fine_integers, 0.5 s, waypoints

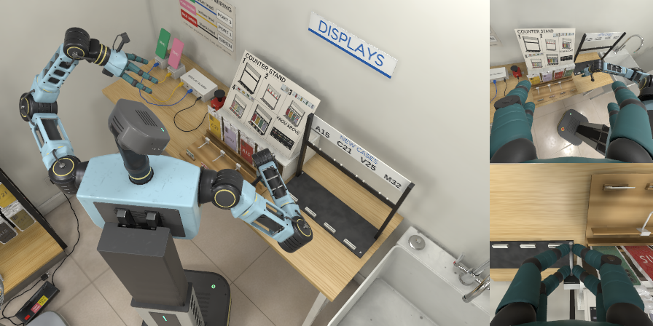R 345 -369 180, 18 -16 -97, 64 77 -1, 1, tips 19 -9 131, 19 8 131, -19 8 131, -19 -8 131. L 382 53 688, 22 -71 -67, -85 -48 23, 112, tips 19 66 131, 19 -66 131, -19 -66 131, -19 66 131. Base. Camera -526 -339 1587, 56 5 -83, 10 -100 1
34514,-36866,17998,9889,27352,-1318,83,1857,-884,13077,1857,819,13106,-1857,826,13061,-1857,-813,13056,38248,5298,68770,21641,-11277,7578,11170,1857,6610,13104,1857,-6615,13100,-1857,-6615,13100,-1857,6613,13101,0,0,0

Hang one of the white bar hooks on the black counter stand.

25486,-54523,25291,10080,28038,-2237,0,1857,-510,12943,1857,203,12873,-1857,308,12854,-1857,-240,12778,38300,5301,68747,21651,-11266,7581,11170,1857,6612,13103,1857,-6616,13100,-1857,-6616,13100,-1857,6616,13100,-5,7,2
